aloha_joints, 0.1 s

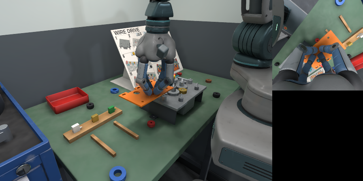R joints 63 -118 10 109 3 59 60, 352 132 145, 4 0 -100, 99 -14 4, 5, tips 0 -13 156, 20 0 157, 0 12 157, -21 0 157. Torso joints 573. Base. Camera 133 524 364, 52 -72 -45, -82 -58 -1
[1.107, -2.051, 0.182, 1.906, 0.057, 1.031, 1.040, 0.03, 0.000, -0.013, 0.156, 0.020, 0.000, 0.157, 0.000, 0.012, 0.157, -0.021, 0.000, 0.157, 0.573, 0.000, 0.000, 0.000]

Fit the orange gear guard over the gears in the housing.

[1.204, -2.086, 0.025, 2.051, 0.079, 1.043, 0.957, 0.00, 0.000, 0.009, 0.142, -0.014, 0.000, 0.134, 0.000, -0.022, 0.131, 0.014, 0.000, 0.134, 0.573, 0.000, 0.000, 0.000]
